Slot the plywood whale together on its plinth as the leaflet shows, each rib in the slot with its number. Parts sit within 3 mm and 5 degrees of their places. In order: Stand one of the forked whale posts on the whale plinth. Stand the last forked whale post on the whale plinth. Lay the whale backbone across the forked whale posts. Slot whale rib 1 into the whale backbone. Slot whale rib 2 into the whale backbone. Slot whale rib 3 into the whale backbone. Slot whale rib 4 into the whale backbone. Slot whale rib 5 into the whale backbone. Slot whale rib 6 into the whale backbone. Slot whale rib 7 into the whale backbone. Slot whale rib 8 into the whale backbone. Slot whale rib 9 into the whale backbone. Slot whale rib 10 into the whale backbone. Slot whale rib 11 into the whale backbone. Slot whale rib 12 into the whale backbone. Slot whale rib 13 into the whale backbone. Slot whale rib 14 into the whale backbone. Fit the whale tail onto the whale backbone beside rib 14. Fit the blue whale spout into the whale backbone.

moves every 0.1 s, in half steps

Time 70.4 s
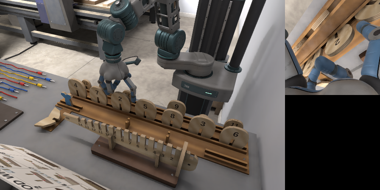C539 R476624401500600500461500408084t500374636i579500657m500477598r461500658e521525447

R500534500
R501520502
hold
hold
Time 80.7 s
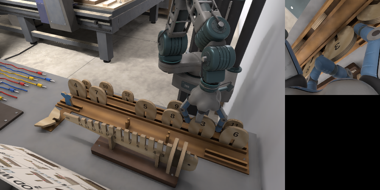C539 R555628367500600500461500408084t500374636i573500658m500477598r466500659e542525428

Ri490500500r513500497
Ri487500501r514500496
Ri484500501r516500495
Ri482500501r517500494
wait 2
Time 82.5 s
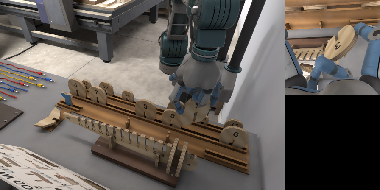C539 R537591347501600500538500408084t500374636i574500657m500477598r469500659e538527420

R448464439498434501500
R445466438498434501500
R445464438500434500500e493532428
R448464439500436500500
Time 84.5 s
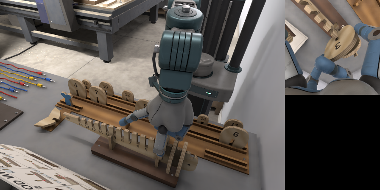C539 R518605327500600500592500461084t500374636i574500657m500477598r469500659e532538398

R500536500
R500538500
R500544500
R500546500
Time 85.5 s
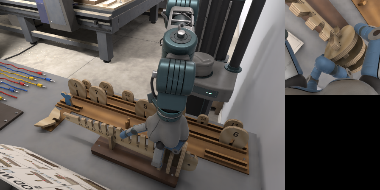C539 R518618327500600499592500461084t500374636i574500657m500477598r469500659e531541397

Ri508500500
Ri508500499r491500499
Ri503500500
Ri499500500r500500499
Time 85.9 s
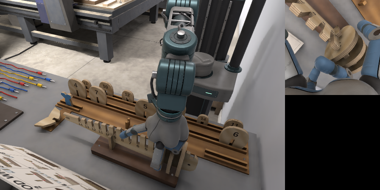C539 R518618327500600499592500461084t500374636i581500657m500477598r460500658e531541397

Ri497500501
Ri497500500
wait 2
R500476500
R496452505500502500500
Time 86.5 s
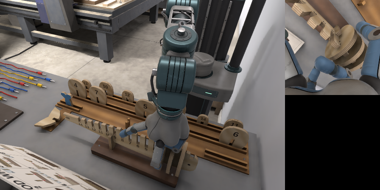C539 R518615327500600499592500461084t500374636i579500657m500477598r460500658e531540397

R476444525500512500500
R449452550500524500500
R424474574502534499500
R414494587502540499500
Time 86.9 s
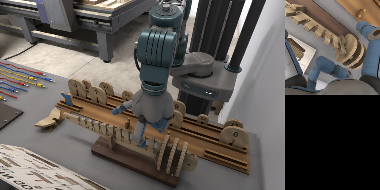C539 R507607339500600499583500444084t500374636i579500657m500477598r460500658e528535406

R409506591502544499500e461486571
R409508591500544500500e463490567
R407508592500542500500
R409508591500542500500
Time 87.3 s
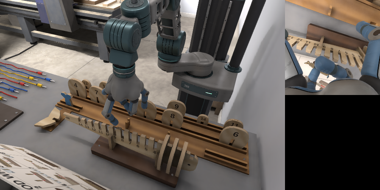C539 R488609358500600499562499421084t500374636i579500657m500477598r460500658e521532421

R409508591502544499500
R409508591502544499500
R408506589500542500500
R409506591500542500500
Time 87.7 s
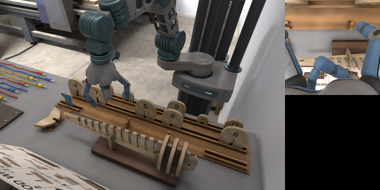C539 R469610377500600499534499406084t500374636i579500657m500477598r460500658e514531431

R409508591500542500500
R409508591501544502500
R408508589501544502500e461516535
R410508590502542499500e455520534
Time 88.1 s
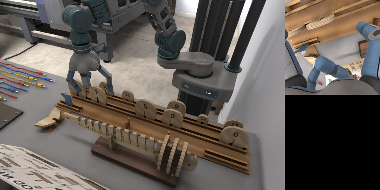C539 R450612397500600500503500400084t500374636i579500657m500477598r460500658e507533439

R409508591500542500500e456520531
R409508588501542502500e455520527
R414508585501540502500e454526525
R422506577501538502500
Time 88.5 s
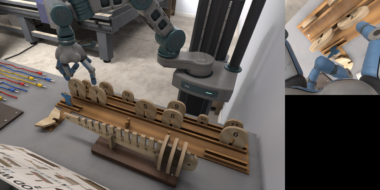C539 R431614415500600500473500404084t500374636i579500657m500477598r460500658e497538446

R440506561501530502500
R460504541501520502500
R480502520
hold
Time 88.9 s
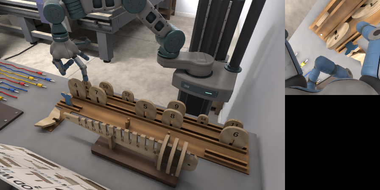C539 R424614423500600500461500408084t500374636i579500657m500477598r460500658e491542448

R499498498500500500500
hold
R500500500
hold
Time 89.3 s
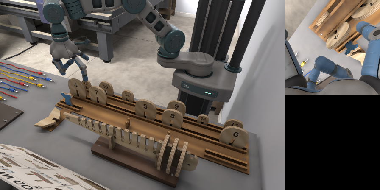C539 R424614423500600500461500408084t500374636i579500657m500477598r460500658e491542448

R502508499
R500524500
R500540500
R500546500
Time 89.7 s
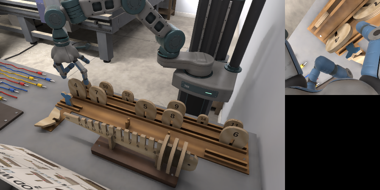C539 R424620423500600500461500408084t500374636i579500657m500477598r460500658e490543448

R500546500
R500540500
R500528500
hold
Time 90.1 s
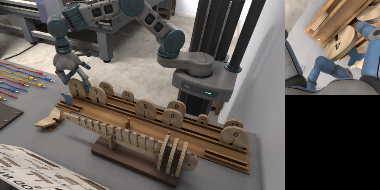C539 R424627423501600500461500408084t500374636i579500657m500477598r460500658e489544448

hold
hold
R500500500i491500500r510500500
hold
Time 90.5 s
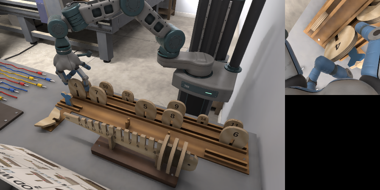C539 R424627423500600500461500408084t500374636i575500657m500477598r465500658e489544448

Ri492500500r510500500
Ri491500500r511500499
Ri487500501r513500498
Ri484500501
Ri482500501
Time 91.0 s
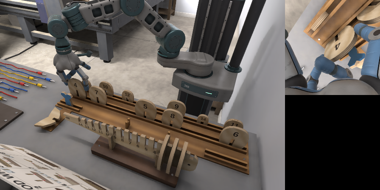C539 R424627423500600500461500408084t500374636i574500657m500477598r467500660e489544448

Ri482500501
Ri482500501
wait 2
R500480500
R500452500
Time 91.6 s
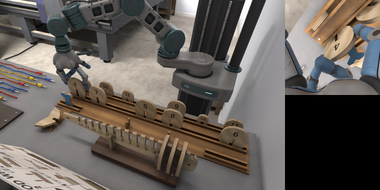C539 R424625423500600500461500408084t500374636i571500658m500477598r465500661e489544448

R500416500
R503394498
R516388485500492500500
R533398466500484500500
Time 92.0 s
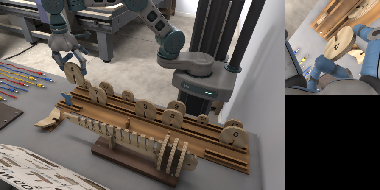C539 R426603421500600500465500406084t500374636i571500658m500477598r465500661e493540447

R559428440500472500500e535476484
R578460418500460500500
R588480411502456499500
R590486408502454499500
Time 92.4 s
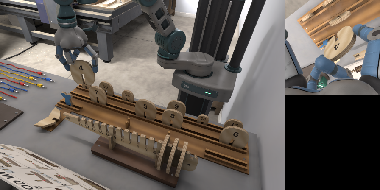C539 R442595404499600500492500400084t500374636i571500658m500477598r465500661e502534443

R590490408501454497500
R588490409499456498500
R588488409500456500500
R590488408500454500500
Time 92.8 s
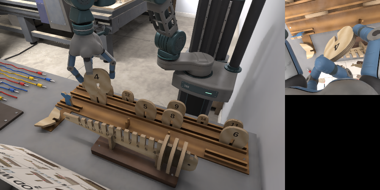C539 R458593387499600500520500402084t500374636i571500658m500477598r465500661e511530436

R590488408501454497500
R590488410501456497500
R587490410500456500500
R588490409500456500500e525508450
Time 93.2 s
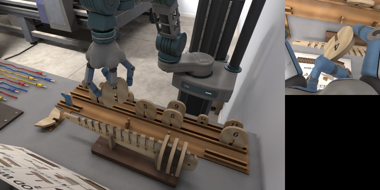C539 R479590365500600500555500416084t500374636i571500658m500477598r465500661e518530427

R588488409500456500500e523512444
R587488410500456500500e527512439
R588490409500454500500e536508434
R588490409500456500500e538508430
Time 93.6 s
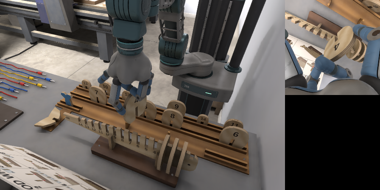C539 R495588348500600500576500435084t500374636i571500658m500477598r465500661e523532413

R585490414500458500500e535514429
R577492424500462500500e531522434
R555502445497472499500e524520453
R535510465497484499500
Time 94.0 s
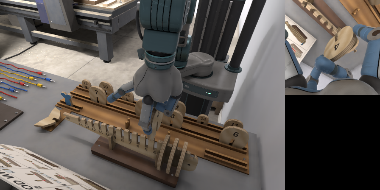C539 R511588331500600500591500459084t500374636i571500658m500477598r465500661e530536400

R515508486500492500500
R504502495
hold
hold
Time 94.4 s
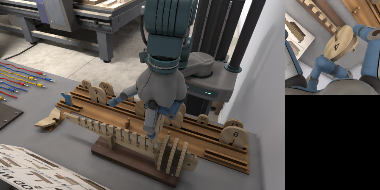C539 R512588330500600501592500461084t500374636i571500658m500477598r465500661e530537398

hold
R499518503496500501500
R501538504494502502500
R499552506494502502500e490504525
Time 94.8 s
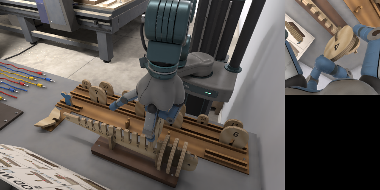C539 R512592330500600498592500461084t500374636i571500658m500477598r465500661e530536401

R501556502
R500554500
R500546500
R500540500
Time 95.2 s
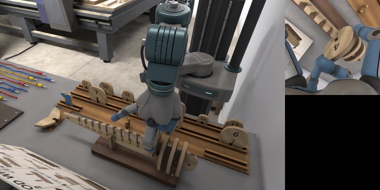C539 R512604330499600497592500461084t500374636i571500658m500477598r465500661e529538403

R500536500
R500538500
R503544501
R500546500
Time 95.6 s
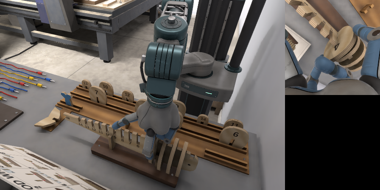C539 R512613330499600497592500461084t500374636i571500658m500477598r465500661e528539402

R498540501
R500524500
hold
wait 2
Ri508500500r496500500
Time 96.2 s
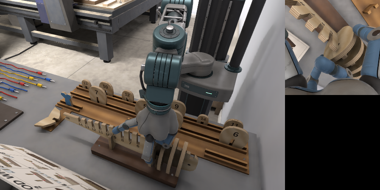C539 R512617330499600497592500461084t500374636i571500658m500477598r465500661e528540402

Rr494500500
Ri509500499r493500500
Ri508500500r497500500
Ri503500500r501500498
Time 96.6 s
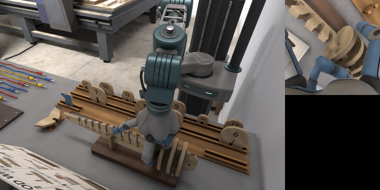C539 R512618330499600497592500461084t500374636i581500657m500477598r459500661e528540402

hold
Rr501500498
Ri499500500r501500498
hold
Rr500500499
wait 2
R500480500
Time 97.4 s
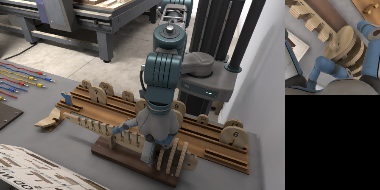C539 R512617330499600497592500461084t500374636i581500658m500477598r461500658e528540402

R499456503500502500500
R498438518502514499500
R495438539502528499500
R487464561501544497500
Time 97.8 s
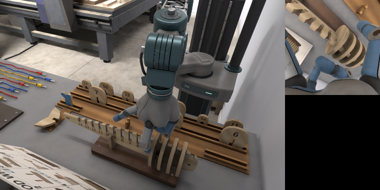C539 R512607334499600497588499452084t500374636i581500658m500477598r461500658e529536406

R485496576501556497500
R485514584502562499500
R485516584503564498500
R485516584502564496500
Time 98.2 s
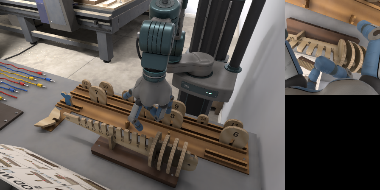C539 R509607351499600498559499419084t500374636i581500658m500477598r461500658e528530421

R485516584501564497500
R485514584502564499500
R485514584503562498500e498490566
R484516582503562498500
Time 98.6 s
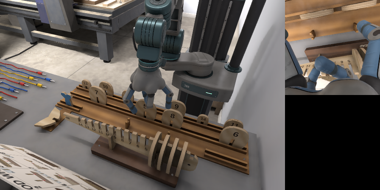C539 R506611368499600498516498401084t500374636i581500658m500477598r461500658e528526435

R484516585503562498500
R487514575502558499500
R489512567502552499500
R490508554502540499500
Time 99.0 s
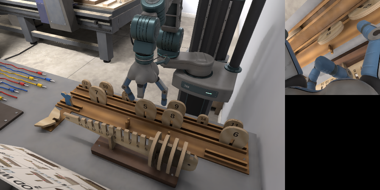C539 R504614384499600499474499404084t500374636i581500658m500477598r461500658e529524448

R494506538502528499500
R498504518502514499500
hold
R498500501500500500500
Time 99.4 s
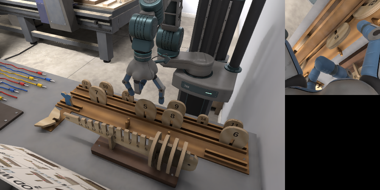C539 R503615390500600500461500408084t500374636i581500658m500477598r461500658e530523451

hold
hold
R500516500
R500532500
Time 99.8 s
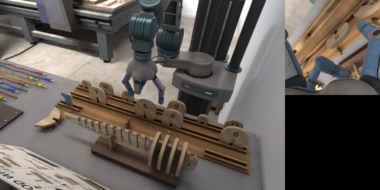C539 R503616390500600500461500408084t500374636i581500658m500477598r461500658e529523451

R500544500
R500546500
R500542500
R500534500
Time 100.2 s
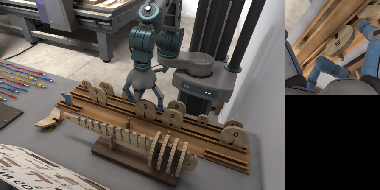C539 R503624390500600500461500408084t500374636i581500658m500477598r461500658e528525447

R500520500
hold
hold
hold
Ri491500501r509500501
